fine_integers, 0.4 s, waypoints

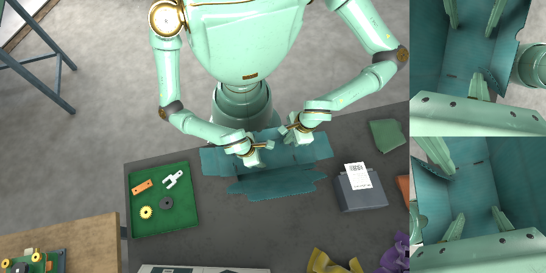R 442 -34 18, 2 43 -90, 100 -4 0, 62. L 411 74 35, -1 -27 -96, -100 4 0, 0. Base. Camera 737 -169 941, -42 -5 -91, 18 97 -14
44195,-3450,1760,-20156,-19419,-4539,6169,41100,7394,3485,20336,-21099,2781,0,0,0,0

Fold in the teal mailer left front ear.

43971,-3606,363,-20255,-19460,-4167,5963,39309,6504,2285,20769,-21541,2019,0,33,-43,3
